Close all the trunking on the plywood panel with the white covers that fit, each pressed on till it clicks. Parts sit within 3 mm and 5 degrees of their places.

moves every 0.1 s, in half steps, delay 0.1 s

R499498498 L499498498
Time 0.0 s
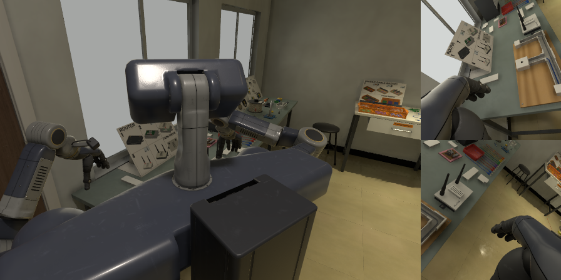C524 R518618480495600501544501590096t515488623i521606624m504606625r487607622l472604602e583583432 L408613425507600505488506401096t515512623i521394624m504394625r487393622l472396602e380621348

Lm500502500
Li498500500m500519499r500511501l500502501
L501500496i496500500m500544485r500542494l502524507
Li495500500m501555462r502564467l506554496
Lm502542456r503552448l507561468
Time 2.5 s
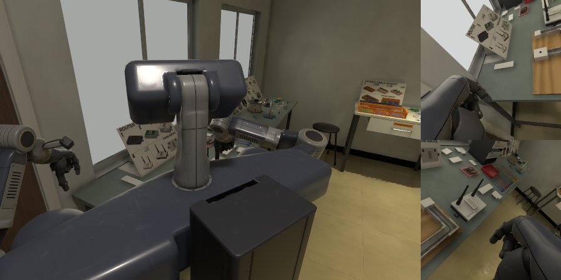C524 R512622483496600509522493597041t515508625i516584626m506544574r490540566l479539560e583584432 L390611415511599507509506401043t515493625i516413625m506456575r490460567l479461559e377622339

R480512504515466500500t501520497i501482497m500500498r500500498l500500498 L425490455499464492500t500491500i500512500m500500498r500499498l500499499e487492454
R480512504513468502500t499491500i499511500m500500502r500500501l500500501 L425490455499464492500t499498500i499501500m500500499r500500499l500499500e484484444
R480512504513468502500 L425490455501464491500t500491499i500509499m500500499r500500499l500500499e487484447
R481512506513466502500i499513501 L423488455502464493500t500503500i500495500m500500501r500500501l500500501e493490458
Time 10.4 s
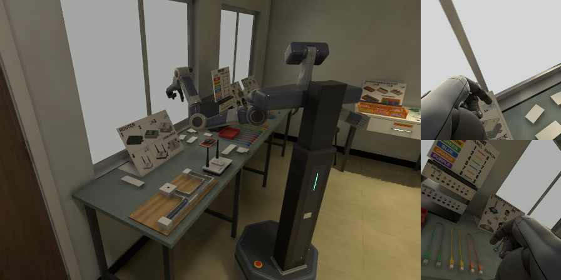C524 R653637700458584533445447565038t515510624i515583625m506544574r490540566l478539559e729618601 L452601633520592533584502445039t515490625i515416625m506456574r490460566l479461560e490612556

B537452490
B535455491
B532459492
B529463493
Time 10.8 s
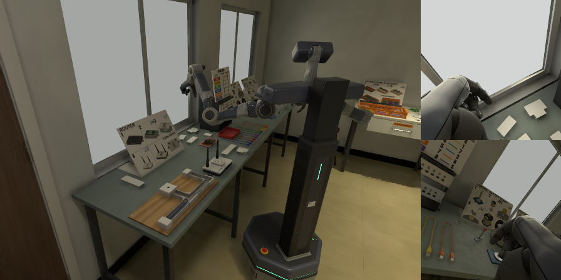C524 R673637722459584534447447566038t515510624i515583625m506544574r490540566l478539559e746618620 L470601661521592532582502442039t515490625i515416625m506456574r490460566l479461560e506612582

B525468493
B521473494
B516479496
B512485497
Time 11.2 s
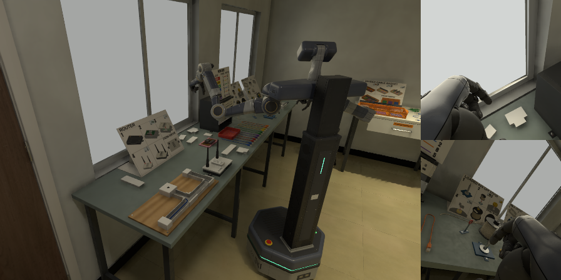C524 R687637736459584535448447567038t515510624i515583625m506544574r490540566l478539559e757618633 L483601679521592532581502441039t515490625i515416625m506456574r490460566l479461560e517612600

B508490498
hold
hold
hold
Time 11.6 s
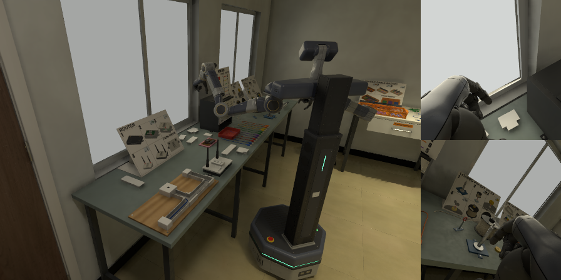C524 R692637741460584535449447568038t515510624i515583625m506544574r490540566l478539559e761618637 L487601685522592532580502440039t515490625i515416625m506456574r490460566l479461560e520612606

hold
hold
hold
hold
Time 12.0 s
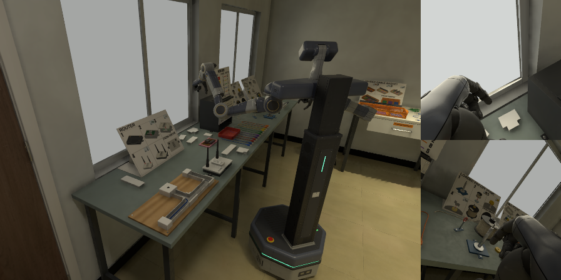C524 R691637740460584535449447568038t515510624i515583625m506544574r490540566l478539559e761618637 L486601684522592532580502440039t515490625i515416625m506456574r490460566l479461560e520612606

hold
hold
L490518495500498500500
L477540493500496500500
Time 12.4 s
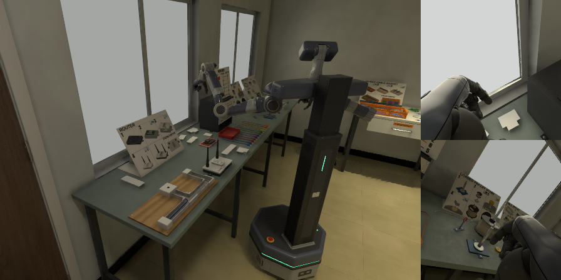C524 R691637740460584535449447568038t515510624i515583625m506544574r490540566l478539559e761618637 L487601685522592532580502440039t515490625i515416625m506456574r490460566l479461560e520612606

L465562490501490497500
L456576489503484497500
L453584486506482498500
L453584486506480498500
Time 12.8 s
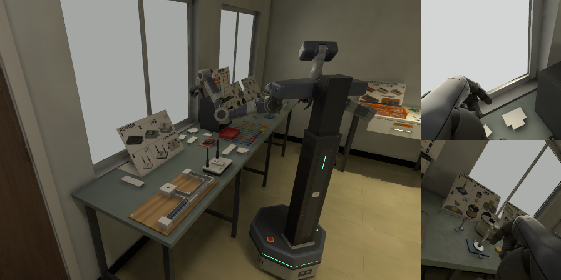C524 R691637740460585535449447568038t515510624i515583625m506544574r490540566l478539559e761618637 L479613683521592534584501446039t515490625i515416625m506456574r490460566l479461560e522620603

L451584486503480497500e518542484
L452586488503480497500e517536486
L453586486504480499500e520536489
L453586486504480499500e521534493
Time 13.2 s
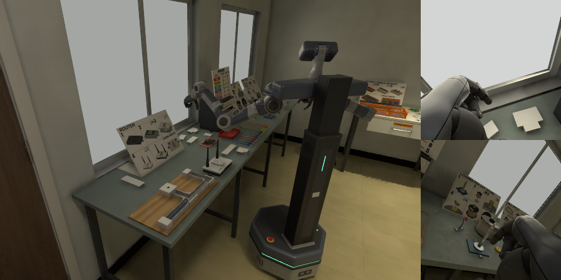C524 R691637740460584535449447568038t515510624i515583625m506544574r490540566l478539559e761619637 L468632681517590540591500459039t515490625i515416625m506456574r490460566l479461560e526629600

L451584486504480499500e518528496
L452584488506480498500e517526501
L454584487506480500500e516522503
L456586487504480501500e513516506
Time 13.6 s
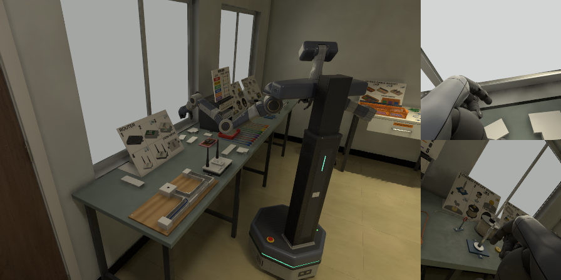C524 R691637740460584535449447568038t515510624i515583625m506544574r490540566l478539559e761619637 L457651678513588545596500473039t515490625i515416625m506456574r490460566l479461560e530636599

L463580489502486499500
L475572493
L486556496501498502500
L495540497
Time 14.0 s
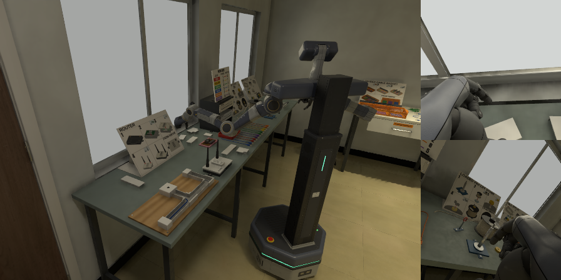C524 R691637740460585535449447568038t515510624i515583625m506544574r490540566l478539559e761618637 L449669677509588547598499483039t515490625i515416625m506456574r490460566l479461560e532638601

L499520498
hold
hold
hold
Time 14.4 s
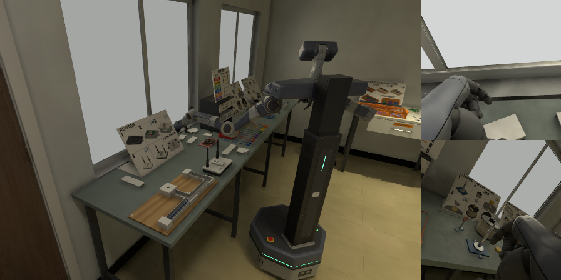C524 R691637740460584535449447568038t515510624i515583625m506544574r490540566l478539559e761618637 L448675676508587548599500483039t515490625i515416625m506456574r490460566l479461560e533639601

hold
L504516499
L506536500
L504546501
L503546501
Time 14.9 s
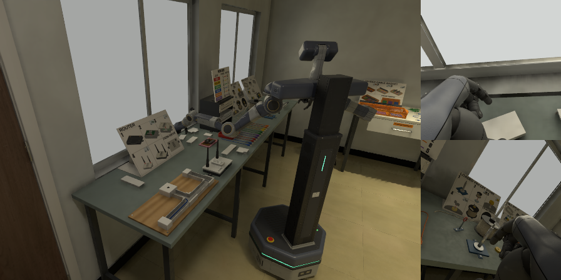C524 R691637740460584535449447568038t515510624i515583625m506544574r490540566l478539559e761618637 L449679677508588548599500483039t515490625i515416625m506456574r490460566l479461560e534640601

L502538499
L501526497
L501512497
hold
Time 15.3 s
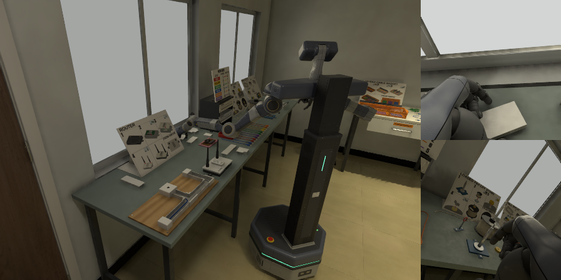C524 R691637740460585535449447568038t515510624i515583625m506544574r490540566l478539559e761618637 L449687677508588548599500483039t515490625i515416625m506456574r490460566l479461560e535641603

hold
L502502499
L502504499
L502506499
Lt499501500
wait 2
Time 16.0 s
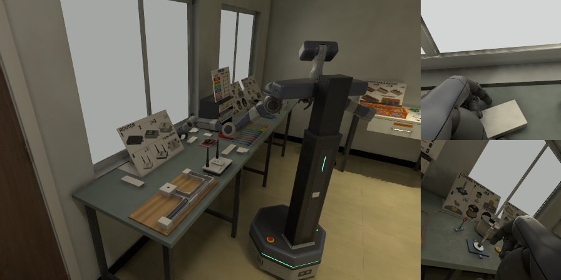C524 R692637740460584535449447568038t515510624i515583625m506544574r490540566l478539559e761618637 L449688677508587548599500483039t516490624i515416625m506456574r490460566l479461560e535641603

L502502499
L502500499500500500500t499496500i500504500
Lt500489500i500512500
Lt500489500i500512500
Lt500490500i500505500
Lt499502500i500501500
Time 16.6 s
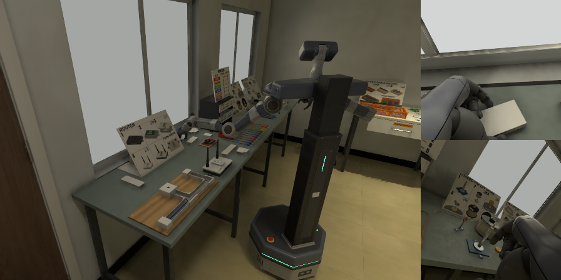C524 R691637740460584535449447568038t515510624i515583625m506544574r490540566l478539559e761618637 L449688677508587548599500483027t516483625i515425626m506456574r490460566l479461560e535641603

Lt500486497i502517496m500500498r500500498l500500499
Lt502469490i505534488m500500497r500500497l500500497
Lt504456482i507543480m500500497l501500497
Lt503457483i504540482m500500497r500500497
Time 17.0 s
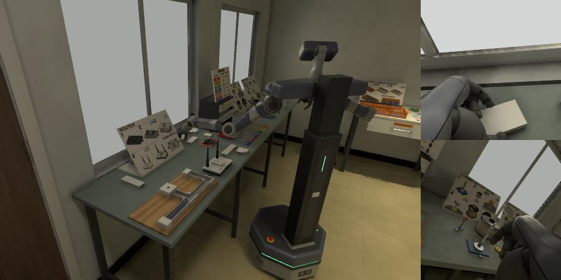C524 R691637740460584535449447568038t515510624i515583625m506544574r490540566l478539559e761618637 L449688677508587548599500483024t516481624i519428625m506456572r490460564l479461558e535641603

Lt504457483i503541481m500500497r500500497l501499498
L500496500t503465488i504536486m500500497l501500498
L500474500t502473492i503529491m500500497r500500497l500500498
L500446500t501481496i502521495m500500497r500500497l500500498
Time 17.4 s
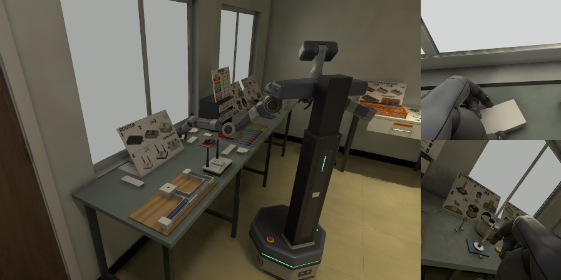C524 R691637740460585535449447568038t515510624i515583625m506544574r490540566l478539559e761618637 L449688677509588548599500483023t516480624i516428625m506456568r491460561l479460555e535641603

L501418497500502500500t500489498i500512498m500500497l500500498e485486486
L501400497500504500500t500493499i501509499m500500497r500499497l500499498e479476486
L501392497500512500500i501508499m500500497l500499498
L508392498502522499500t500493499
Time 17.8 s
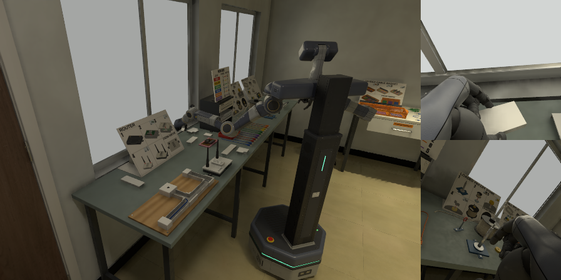C524 R691637740460584535449447568038t515510624i515583625m506544574r490540566l478539559e761618637 L449669677509588547598500481025t516482624i515427626m506456565r491459558l479460552e533639600

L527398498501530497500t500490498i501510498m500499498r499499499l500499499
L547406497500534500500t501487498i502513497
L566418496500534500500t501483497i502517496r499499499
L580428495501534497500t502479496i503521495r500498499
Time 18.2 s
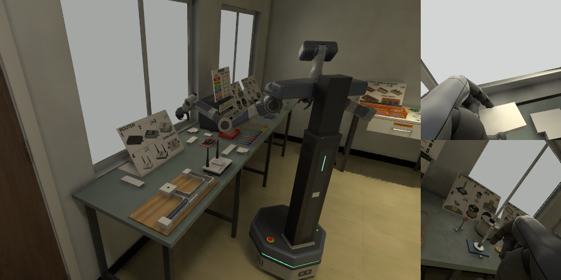C524 R691637740460585535449447568038t515510624i515583625m506544574r490540566l478539559e761618637 L457648677519587545592500460025t516482624i515428625m506455562r490458557l478459551e528633599

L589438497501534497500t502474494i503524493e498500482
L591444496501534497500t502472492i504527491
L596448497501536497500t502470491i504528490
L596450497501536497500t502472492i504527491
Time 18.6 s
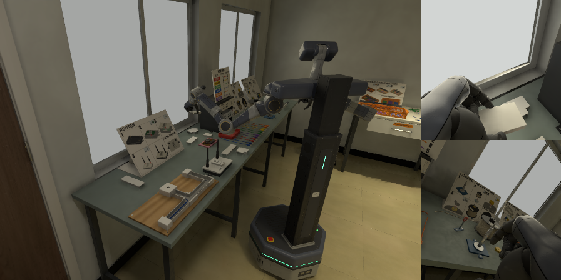C524 R691637740460584535449447568038t515510624i515583625m506544574r490540566l478539559e761618637 L476634676531587539579500438024t516481624i515428625m506455562r490457556l478459551e528633595

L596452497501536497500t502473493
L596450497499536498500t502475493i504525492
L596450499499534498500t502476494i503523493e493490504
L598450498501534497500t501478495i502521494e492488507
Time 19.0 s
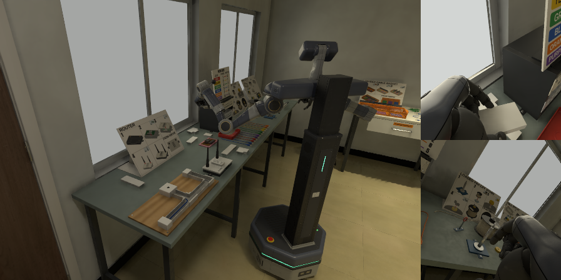C524 R691637740460585535449447568038t515510624i515583625m506544574r490540566l478539559e761618637 L497623675540587529560500420024t516481624i516428625m506455562r490457556l478459551e528633595

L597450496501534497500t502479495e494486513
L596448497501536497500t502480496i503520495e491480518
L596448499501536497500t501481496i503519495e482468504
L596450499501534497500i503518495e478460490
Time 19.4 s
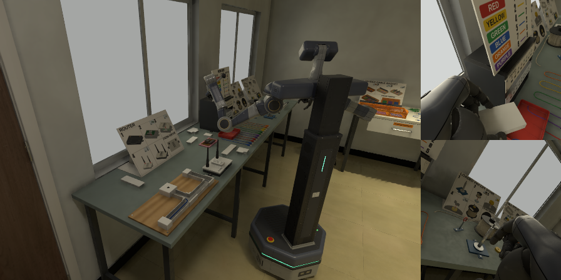C524 R691637740460584535449447568038t515510624i515583625m506544574r490540566l478539559e761618637 L518613674547586519537500407025t516482624i515428625m506455562r490457556l478459551e527630597

L589454497499526498500t501480495i503519495e477454486
L581458497499520498500t501478495i503521495e481458493
L565466498501512496500t501476494i503523493e490476501
L546476498501506497500t501477495i503522494
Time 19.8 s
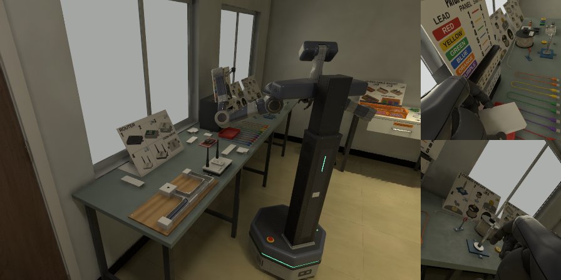C524 R691637740460584535449447568038t515510624i515583625m506544574r490540566l478539559e761619637 L537603673549587509519500402025t516481624i515428625m506455562r490457556l478459551e522621595

L525488498t501479495i503520494
Lt500488498i502512498l500499499
L499498498i501511498
Li501512498
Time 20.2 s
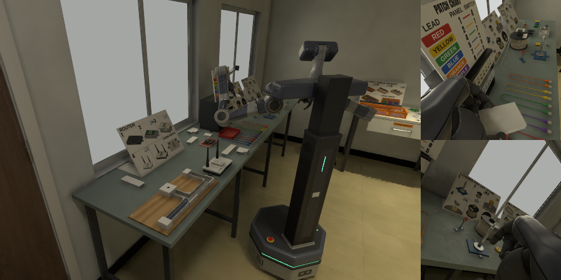C524 R691637740460584535449447568038t515510624i515583625m506544574r490540566l478539559e761618637 L542601673550586509518500402025t516482624i515428625m506455562r490457556l478458551e521619596

hold
hold
B498502501
B493509505
B486518511
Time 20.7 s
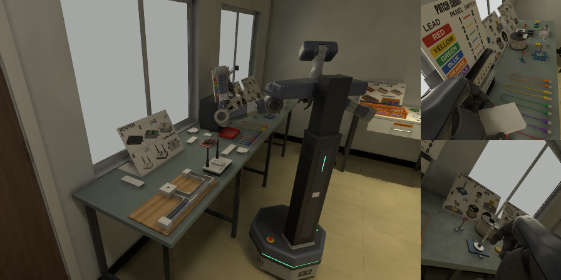C524 R691637740460584535449447568038t515510624i515583625m506544574r490540566l478539559e761618637 L541601673550586509518500402025t516482624i515428626m506455562r490457556l478458550e521619595

B479527517
B473534522
B468541526
B463546529
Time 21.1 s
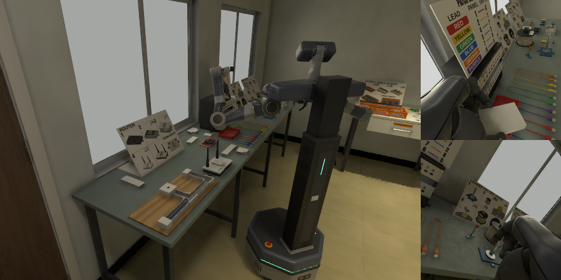C524 R676637731458584533445447565038t515510624i515583625m506544574r490540566l478539559e750618631 L529601657549586511523500403025t516481624i515428626m506455562r490457556l478458550e513619578

B460549532
B459550533
B460549532
B462547530
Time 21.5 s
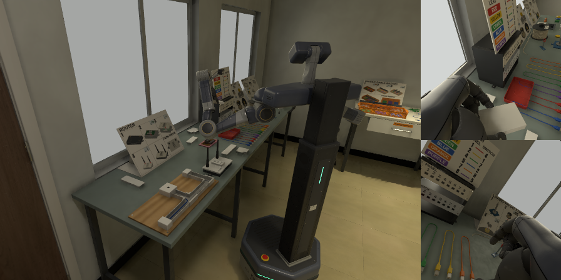C524 R646637710455584529439447560038t515510624i515583625m506544574r490540566l478539559e730618618 L508601622548586516532500405025t516482624i515428626m506455562r490457556l478458550e499619543

B465544528
B469539525
B475532521
B481524516
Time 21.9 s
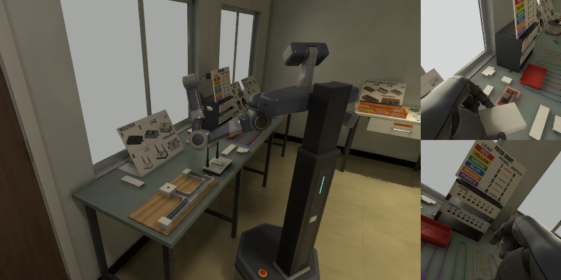C524 R621637689453585525434447554038t515510624i515583625m506544574r490540566l478539559e713618605 L490601589547586520540500408025t516482624i515428626m506455562r490457556l478458550e489619510

B488515510
B495507504
B497507503
B494515508
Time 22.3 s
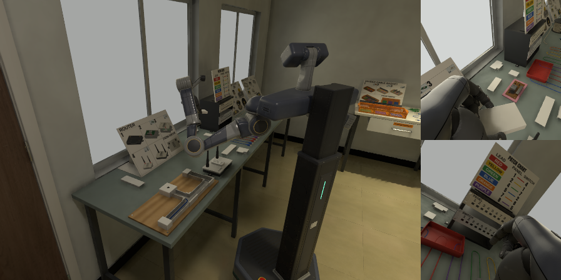C524 R612637680452585524433447552038t515510624i515583625m506544574r490540566l478539559e706619600 L485601576546586522543500410025t516482624i515428626m506455562r490457556l478458550e486619497

B490526514
R493490485 B485536519
B481545524
B478552528
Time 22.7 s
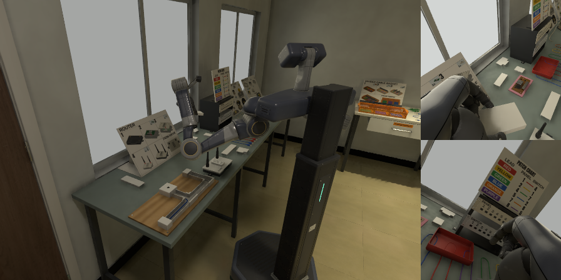C524 R600637673451584521431447549038t515510624i515583625m506544574r490540566l478539559e697618594 L477601564545586523546500411025t516482624i515428626m506455562r490457556l478458550e480619483

B476557530
B475559531
B474559532
B475557531
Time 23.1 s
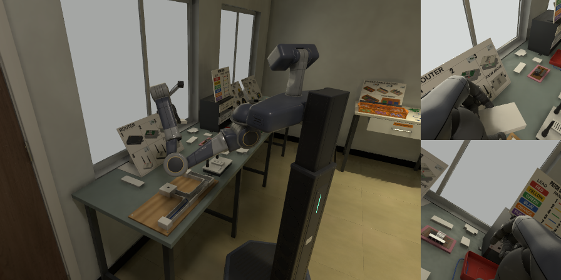C524 R571637649449585517427447543038t515510624i515583625m506544574r490540566l478539559e674618580 L458601530543586527554500416025t516482624i515428626m506455562r490457556l478458550e469619450

B477554529
B480549526
B482541523
B486532518
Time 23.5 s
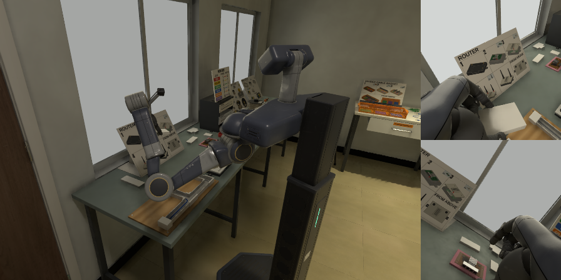C524 R544637623448585513423447536038t515510624i515583625m506544574r490540566l478539559e654618565 L442601494540586532562500421025t516482624i515428626m506455562r490457556l478458550e461619417

B491522512
B496511506
hold
hold
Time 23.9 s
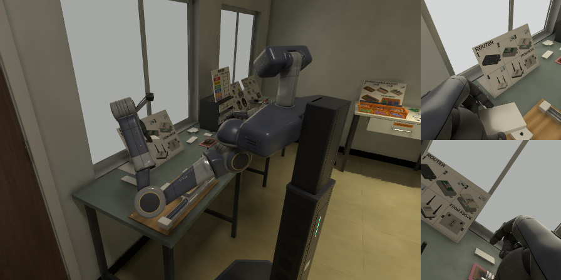C524 R533637611448585511422447533038t515510624i515583625m506544574r490540566l478539559e645619557 L437601478539586533565500424025t516482624i515428626m506455562r490457556l478458550e458619402

hold
hold
hold
hold
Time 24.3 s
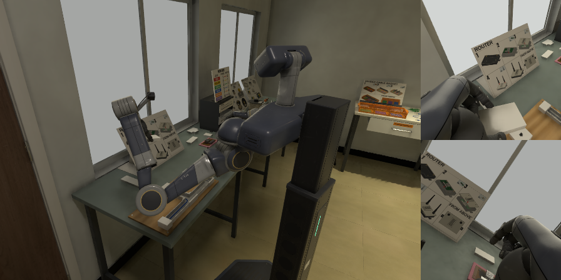C524 R534637612447584510422447533038t515510624i515583625m506544574r490540566l478539559e645618557 L437601479539586533565500424025t516482624i515428626m506455562r490457556l478458550e458619402

hold
hold
L512514513500502500500
L524530528500506500500
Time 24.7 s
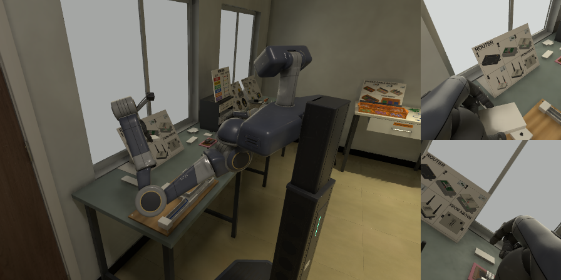C524 R534637612448584510422447533038t515510624i515583625m506544574r490540566l478539559e645618557 L437601479539586533565500424025t516482624i515428626m506455562r490457556l478458550e458619402

L532544542501516497500
L540554552503526497500
L541558556503532497500
L540558554503534497500
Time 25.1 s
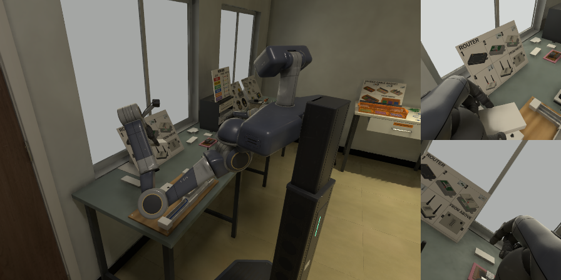C524 R534637612448584510422447533038t515510624i515583625m506544574r490540566l478539559e645618557 L444610488544585529555500417025t516482624i515428626m506455562r490457556l478458550e459627407

L540558552503534495500e507530534
L539558555503534495500e505526536
L540556554503534495500t501487498i502514497l500501501e503522541
L540556554503534495500t501485497i502516496e501520544
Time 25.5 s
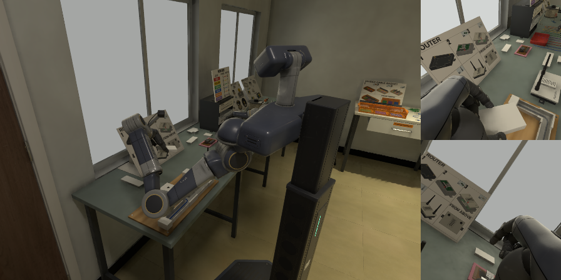C524 R534637612448585510422447533038t515510624i515583625m506544574r490540566l478539559e645618557 L453623500553583518532500405025t516482624i515428626m506455562r490457556l478458550e461633415

L540556554503534495500t501482496i502519495e502516546
L540556554503534495500t502478495i503522494
L540556554501534496500t502474494i503525493
L540558554501534496500t502472493i504527491
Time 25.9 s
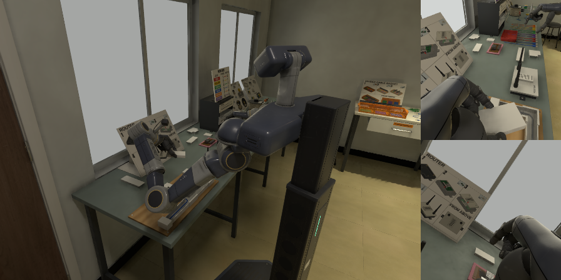C524 R534637612448584510422447533038t515510624i515583625m506544574r490540566l478539559e645618557 L462636512559580504506501400025t516481624i515428625m506455562r490457556l478458551e461637425

L541558556501534496500
L541558556501532496500t502474493i504526492
L540556554501532496500t502475494i504525493
L540556554501534496500t502476494i504523493
